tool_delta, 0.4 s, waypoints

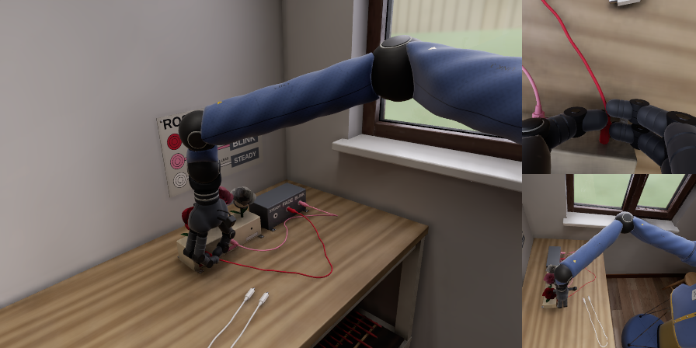R -157 545 771, -3 100 3, -65 0 -76, 0, tips 0 -13 158, 15 6 159, -15 11 161. Base. Camera 583, -2 37 93, 100 6 0

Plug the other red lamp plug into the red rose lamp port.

R500500500500500500521t500489502i500516501m500511499
